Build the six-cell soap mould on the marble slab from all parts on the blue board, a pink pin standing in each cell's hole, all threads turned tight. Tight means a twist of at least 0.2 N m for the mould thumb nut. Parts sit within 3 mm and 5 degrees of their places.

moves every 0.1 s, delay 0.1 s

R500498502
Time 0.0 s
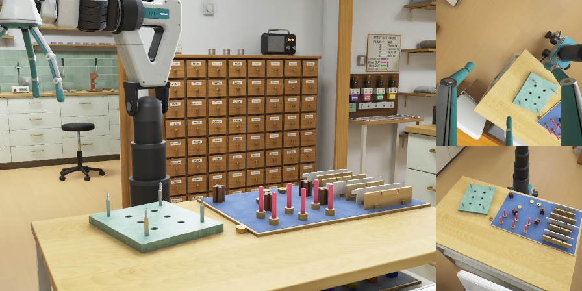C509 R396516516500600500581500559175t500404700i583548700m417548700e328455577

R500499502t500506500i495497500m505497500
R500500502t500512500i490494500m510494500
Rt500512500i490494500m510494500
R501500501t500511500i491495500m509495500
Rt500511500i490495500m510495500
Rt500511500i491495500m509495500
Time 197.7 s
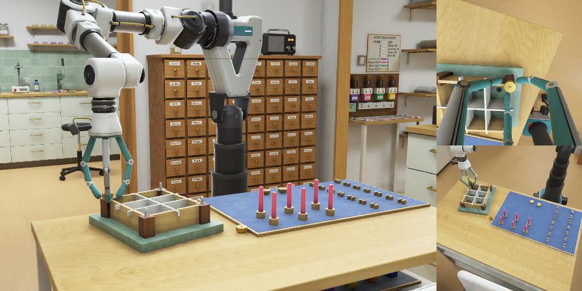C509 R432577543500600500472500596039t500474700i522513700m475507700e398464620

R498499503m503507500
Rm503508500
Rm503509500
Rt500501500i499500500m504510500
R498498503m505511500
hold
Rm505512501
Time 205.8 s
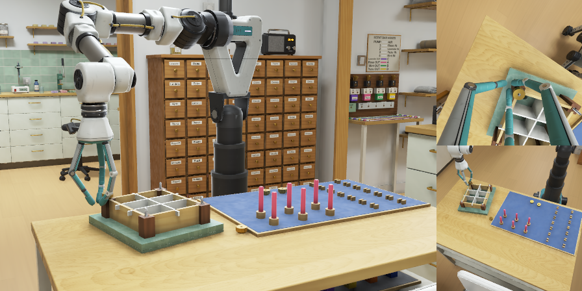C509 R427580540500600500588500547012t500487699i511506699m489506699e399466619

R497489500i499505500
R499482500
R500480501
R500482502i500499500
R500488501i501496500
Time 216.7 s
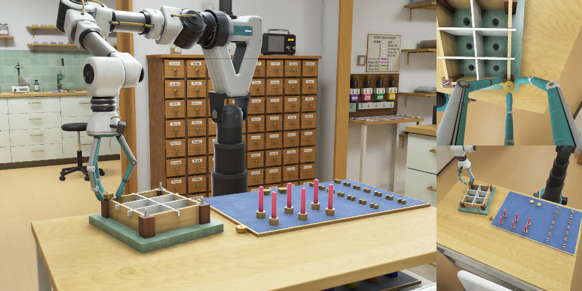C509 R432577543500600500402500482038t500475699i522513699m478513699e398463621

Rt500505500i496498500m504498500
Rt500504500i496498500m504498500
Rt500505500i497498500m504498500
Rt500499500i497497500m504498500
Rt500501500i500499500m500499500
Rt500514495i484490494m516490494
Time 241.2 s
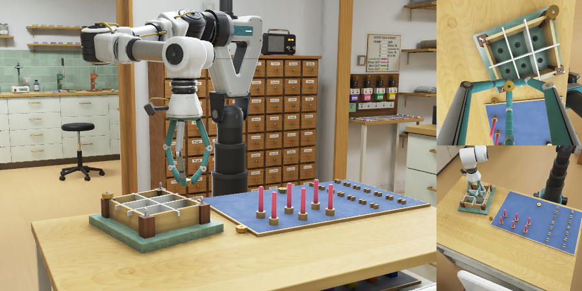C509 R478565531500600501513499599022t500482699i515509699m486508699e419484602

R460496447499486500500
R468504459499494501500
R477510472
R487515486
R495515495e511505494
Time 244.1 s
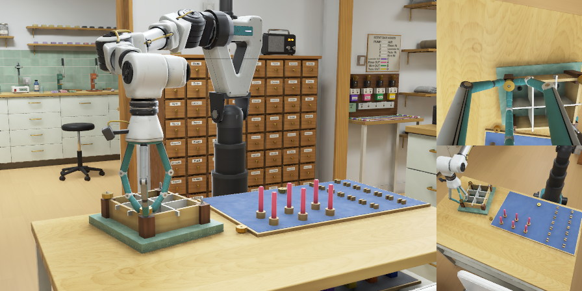C509 R461576508500600500492500600022t500482699i515508699m486508699e431490595

R500499501500521500500
R500499501500541500500
R500499501500557500500i481492493m516490493
R500499502500567500500
R500499502500571500500e504503499
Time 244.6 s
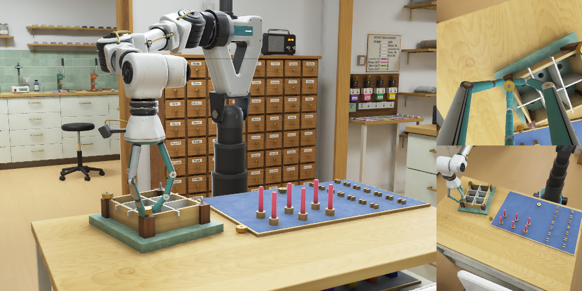C509 R461576508500600500542500591022t500482699i515508699m486508699e431490595

R500499502500572500500
R500499502500572500500
R500499502500572500500
R500499502500572500500
R500499502500572500500i484490493m518490493e505503499
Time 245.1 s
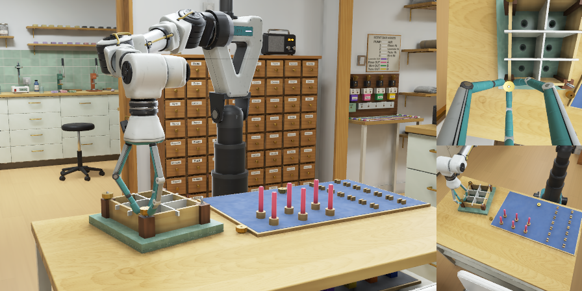C509 R461576508500600500600500506022t500482699i514509699m485508699e431492596

R500499502500572500500
R500498502500571500500
R500499503500571500500
R500498503500572500500
R500498503500572500500e504504499
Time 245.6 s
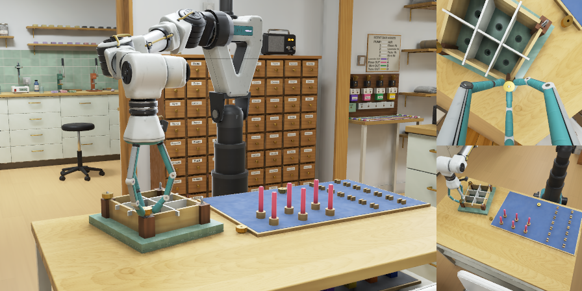C509 R461576508500600500552500414022t500482699i514508699m485508699e432493596

R501498503500572500500
R501498503500572500500
R501498503500572500500
R501498502500572500500
R501498502500572500500e506504498
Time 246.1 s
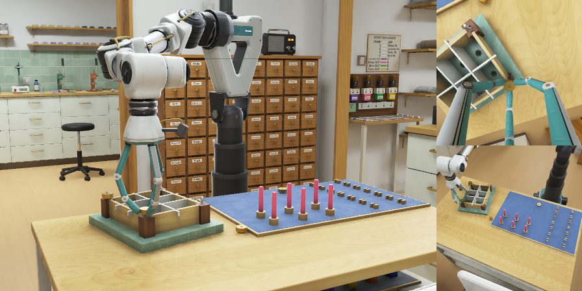C509 R461576508500600500448500415022t500483699i515509699m486509699e432495596

R501498502500572500500
R501498502500571500500i482490493m517488493
R501498502500571500500
R501498502499572500500
R501498502499568500500e504504499
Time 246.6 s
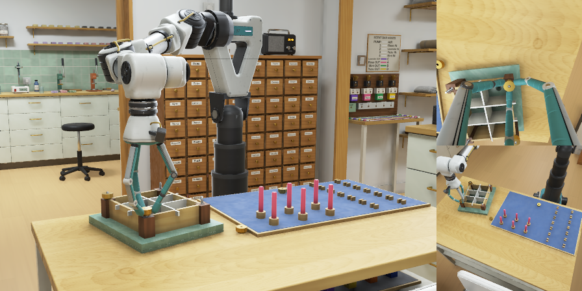C509 R461576508500600501400500506022t500483699i515509699m486509699e433496596

R501498502499548500500
R501498502500525500500
hold
hold
hold
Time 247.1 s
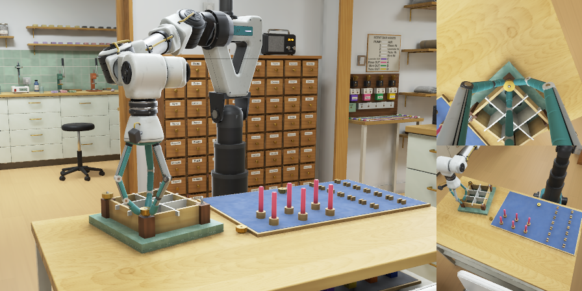C509 R461576508500600500418500557022t500482699i515509699m486508699e433497597

R501498502500496500500t500508498i486493495m513491495
R501498502500492500500t500503500i495498499m504497499
R501498502500490500500t500499500i501500500m499500500
R501498502500487500500t500499500i501500500m499501500
R500498502500471500500t500498500i502500500m499501500
R500498502500451500500t500497500i502500500m498501500
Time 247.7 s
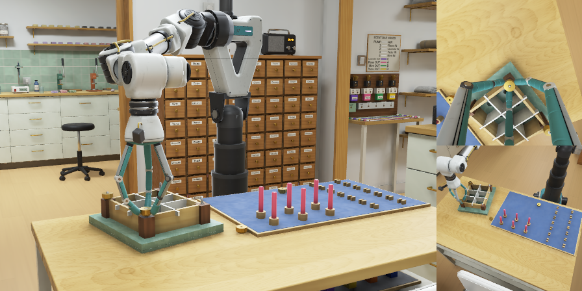C509 R461576508500600500412500547025t500481699i517511699m484509699e433497597

R500498502499437500500t500495500i504501500m495503500
R500498502499432500500
R499498502500432500500t500497500
R500499502500431500500i501501500e504495495
R500499502500431500500i501501500m499501500
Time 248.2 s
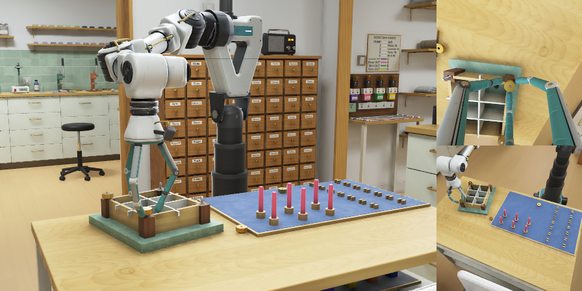C509 R461576508500600500407500463036t500476699i521512699m479512699e432496597

R500498502500431500500
R500498502500431500500
R500498501500431500500
R500498501500431500500
R500498502500431500500
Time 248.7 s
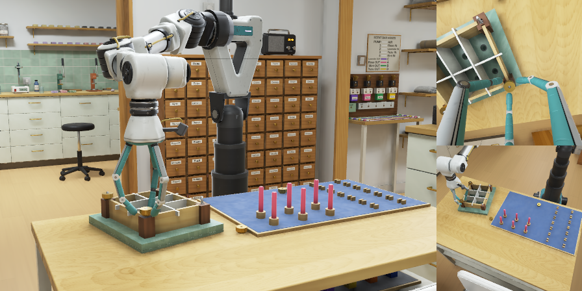C509 R461576508500600500485500401038t500475699i522513699m478513699e432494596

R500498502500431500500e504496496
R501498502500431500500
R500497502500431500500
R501498502500431500500
R500498502500431500500
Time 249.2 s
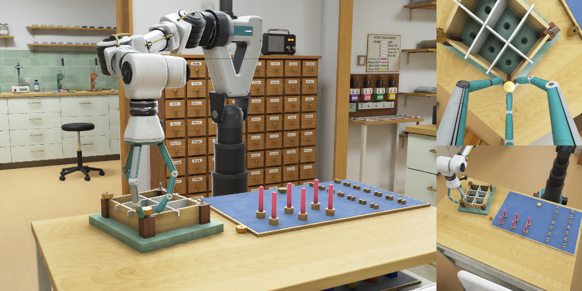C509 R461576508500600500578500438038t500475699i522513699m478513699e431492596

R501499502500431500500
R501498502500431500500
R500498502500431500500e504497497
R500498502500431500500
R500498501499431500500
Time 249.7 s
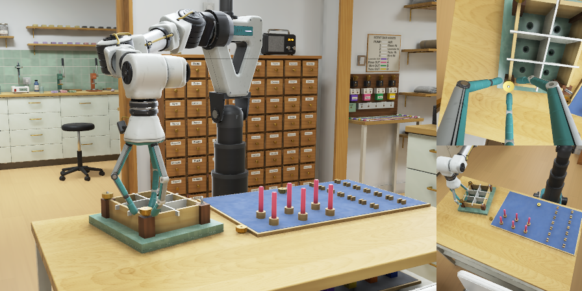C509 R461576508500600500593500537038t500475699i522513699m478513699e432491596

R500498502500431500500
R500498502500431500500
R500498502500431500500
R501498502500435500500
R500498502499455500500
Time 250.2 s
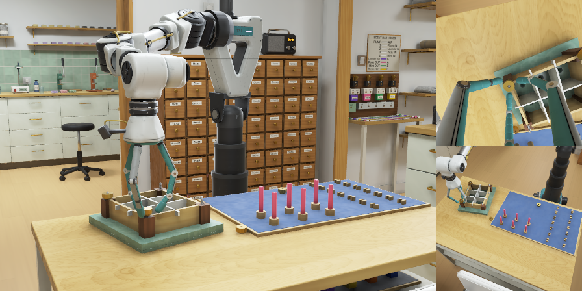C509 R461576508500600501514499599038t500475699i522513699m478513699e431490595

R500498502499477500500
hold
hold
R500498502500500500500
hold
Rt500502500i498499500m502499500
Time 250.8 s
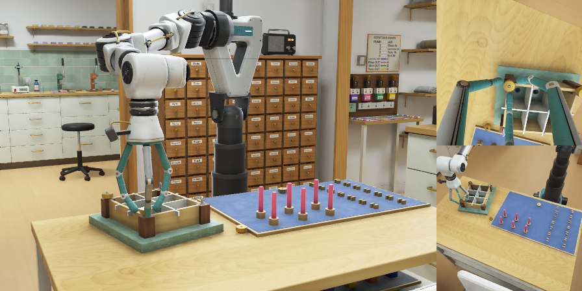C509 R461576508500600500474500597038t500475699i522513699m478513699e431490596

Rt500508500i493496500m507496500
R501498501t500501500i498499500m502499500
Rt500505499i492495498m508495498
Rt500499500i497498500m503498500
R500498502t500499500i496498500
Rt500502500i497498499m503499499
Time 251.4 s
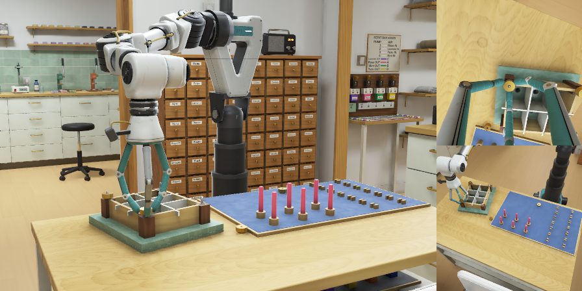C509 R461576508500600500474500597026t500479699i516510700m484509699e431490595

Rt500508498i490494496m510495496
Rt500513496i484491494m516491494
Rt500512496i484491494m516491494
R500498502500502500500i484490494
R500498502500510500500t500510497e505499497
R500498502500521500500m516492494
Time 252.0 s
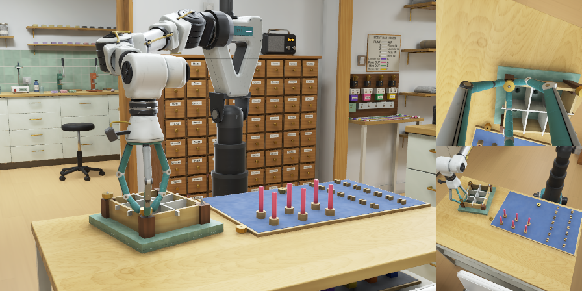C509 R461576508500600500476500597022t500482698i515509699m485508699e431490595

R500498501500538500500i484491494
R500498501500554500500
R500498502500564500500
R500498502500567500500i483493494m514490494
R500498502500568500500e504502499
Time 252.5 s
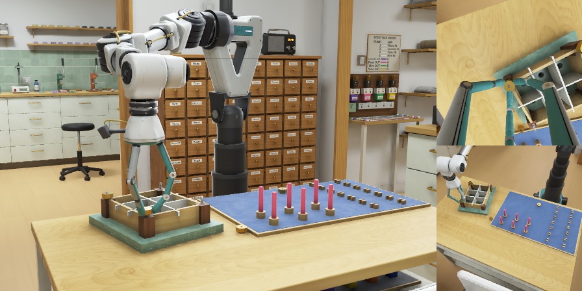C509 R461576508500600500543500590022t500482698i515508699m486509699e432490595

R500498502500568500500
R500498502500568500500
R500498502500568500500
R500498502500568500500
R500498502500568500500
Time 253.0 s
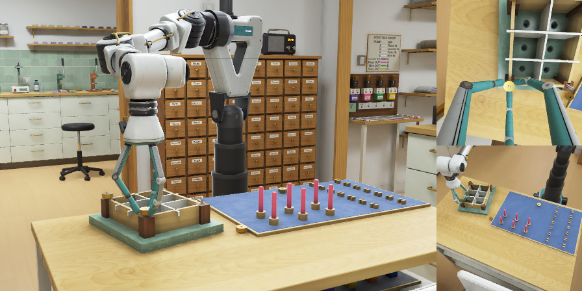C509 R461576508500600500600500510022t500482698i515508699m486509699e431491596

R500498502500568501500e506503498
R500498502500568500500
R500498502500569500500
R500498502500569500500
R500498502500568500500
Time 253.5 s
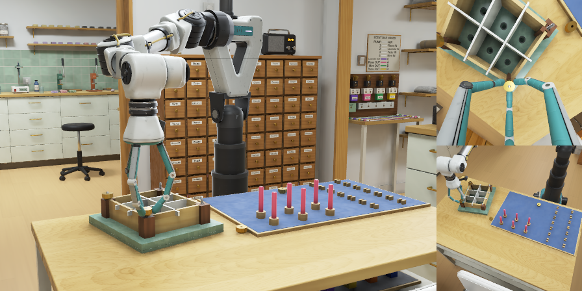C509 R461576508500600500559500419022t500482698i515509699m486509698e432492596

R501498502500568500500i483493494
R500498502500568500500e504503500
R501498502500568500500
R501498502500568500500
R501498502500568500500
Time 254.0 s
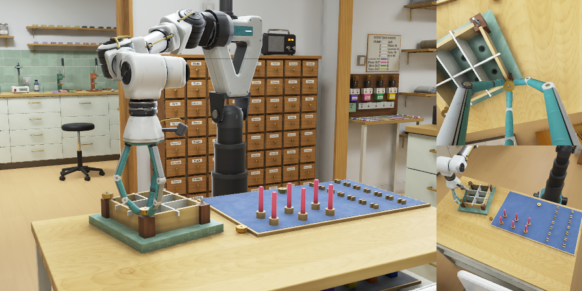C509 R461576508500600500461500408022t500482698i515509699m486509699e432494596

R501498502500568500500
R501498502500568500500e505504499
R501498502500568500500
R501498502500568500500
R501498502500568501500
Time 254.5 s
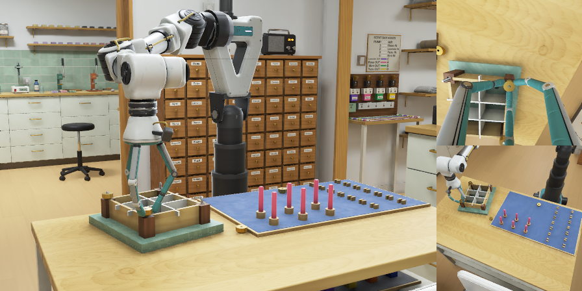C509 R461576508500600500401500486022t500482698i515509699m485509699e433496596

R500498502500565501500
R500498502500546500500
hold
R500498502499507500500
hold
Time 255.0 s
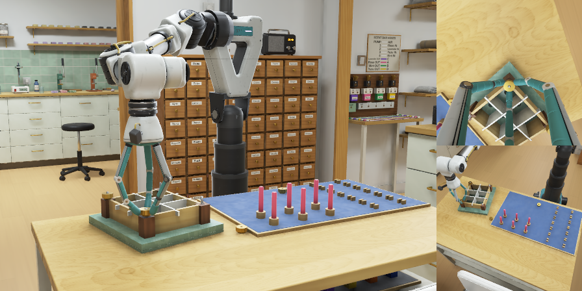C509 R461576508501600501416500554022t500482698i515509699m485509699e433498597

hold
hold
R500498502500496500500t500507498i487495495m511492496
R500498502500492500500t500502500i495498499m504497499
R500498502500490500500t500499500i501500500m500501500
R501498502500487500500t500499500i501500500m499501500
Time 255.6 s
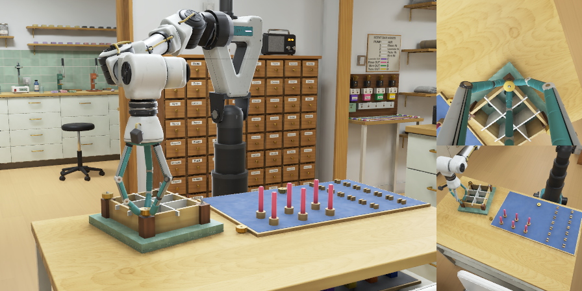C509 R461576508500600500414500551023t500482698i515509699m485508699e433498597

R501498502500471500500t500498500i502501500m499501500e504496497
R500498502500452500500t500498500i502501500m499502500
R500497501500438500500t500497500i503501500m497502500
R500498501500433500500i504502500m497502500
R500498502500432500500t500498500m497502500
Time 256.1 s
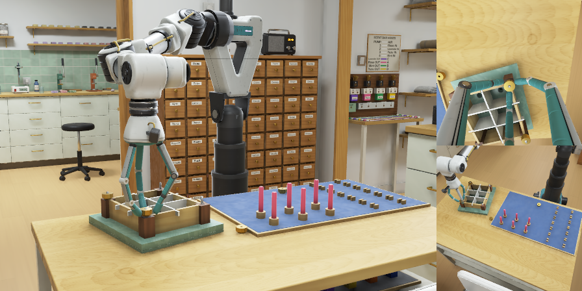C509 R461576508500600500400500502030t500479699i518511699m482511699e433496596

R500498502500432500500t500498500m498501500
R500498502500432500500t500498501i501500500m498501500e502495498
R501498502500431500500
R501498502500431500500
R501498502500431499500
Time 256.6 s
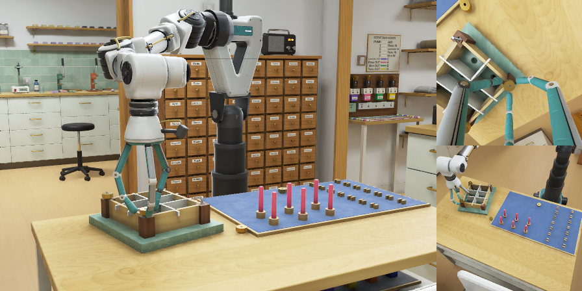C509 R461576508499600500447500415037t500475699i521513699m479513699e432494596

R500498502500431499500
R500498502500432500500
R500498502500432500500
R500498502500432500500e504496497
R500498502500431500500
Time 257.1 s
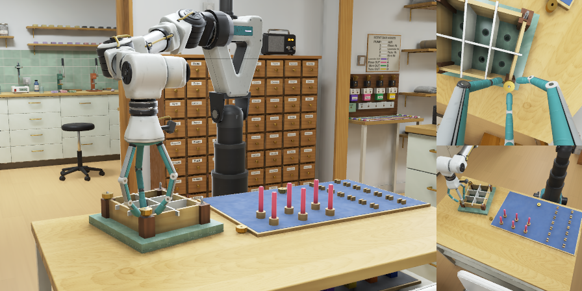C509 R461576508500600500547500412037t500475700i522512699m478513699e432493596

R500498502500431500500
R500498502500431500500
R500499501500431500500
R500498501499431500500
R501498502499432500500
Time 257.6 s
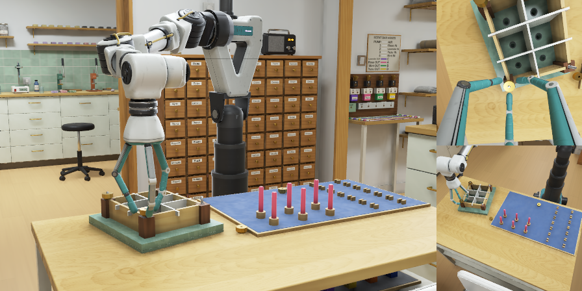C509 R461576508500600501600500496037t500475700i522512699m478513699e432492596

R500498502499432500500e502497497
R500499502500432500500
R501498502500431500500
R501498502500431500500
R501498502500431500500
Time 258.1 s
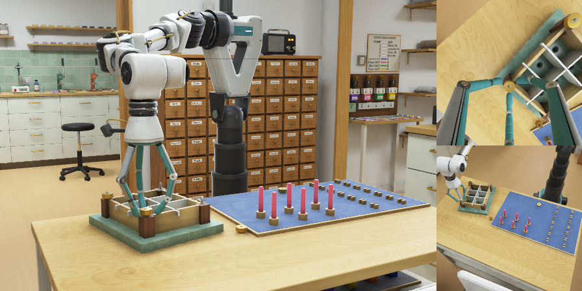C509 R461576508500600500554500584037t500475700i522512699m478513699e431490595

R500498502500435500500
R500498502500455500500
R500498502499477500500
hold
hold
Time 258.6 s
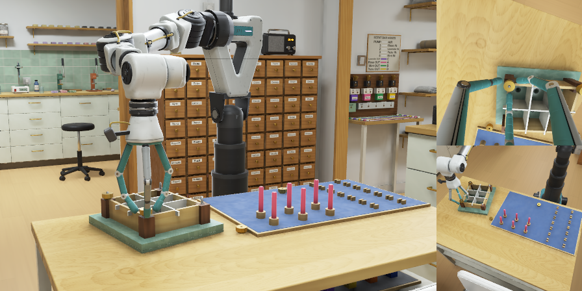C509 R461576508500600500476500597037t500475700i522513699m478513699e431490595

R500498502500500500500
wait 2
Rt500503500i498499500m502499500
Rt500509500i493496500m506496500
Rt500505500i491495500m509495500
Rt500505500i496498500m503498500
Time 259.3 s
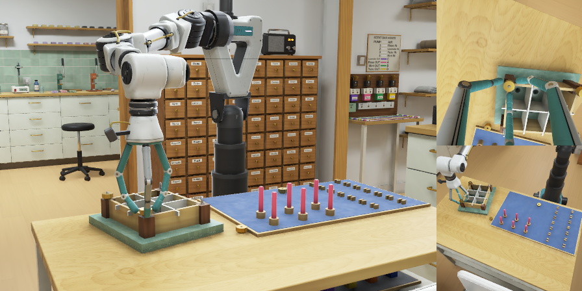C509 R461576508500600500475500597031t500479700i519511699m480512699e431490595

Rt500501500i501500500
Rt500507498i494496498m505497498
Rt500511496i486492495m513493496
Rt500515495i481489493m517490494
R500498502500501500500
R500498502500510500500i483490493
R500498502500521500500
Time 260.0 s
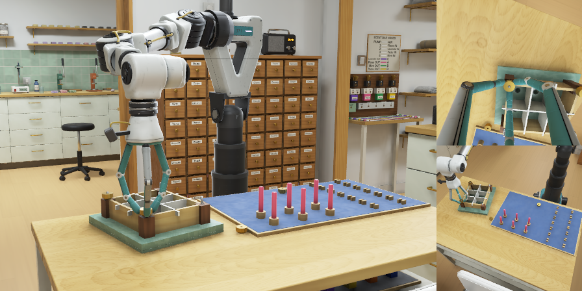C509 R461576508500600500476500597022t500483699i515508699m485509699e431490595

R500498502500539500500i483491493e504500499
R500498502500554500500
R500498502500564500500
R500498502500567500500
R500498502500568500500
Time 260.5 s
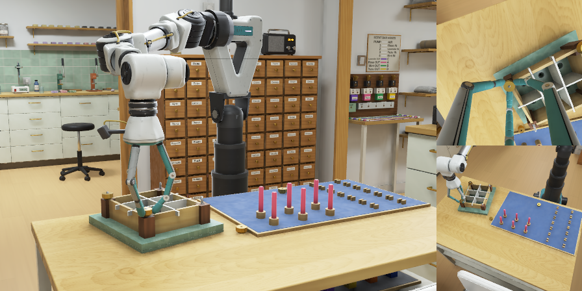C509 R461576508500600500544500590021t500483699i515508699m485509699e431490595

R501498502500568500500
R501498502500568500500m515489494e505502498
R501498502500568500500
R500498502500568500500
R500498502500568500500
